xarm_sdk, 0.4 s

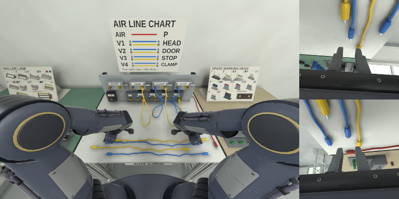R 322 -290 66, -2 -60 -80, 100 -3 0, 25. L 339 251 66, 2 60 -80, -100 3 0, 25. Base. Camera 55 -1 626, 74 -1 -67, -1 -100 0
right.set_servo_cartesian([322.2, -289.7, 66.1, 179.9, 37.1, 88.2])
right.set_gripper_position(193)
left.set_servo_cartesian([339.4, 250.7, 65.5, -179.8, 36.9, -91.7])
left.set_gripper_position(192)
base.move(0.0, 0.0, 0.0)

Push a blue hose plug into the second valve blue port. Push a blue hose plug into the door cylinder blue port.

right.set_servo_cartesian([321.6, -286.6, 24.9, 180.1, 46.2, 88.8])
left.set_servo_cartesian([338.2, 249.2, 24.5, -180.2, 46.0, -90.2])
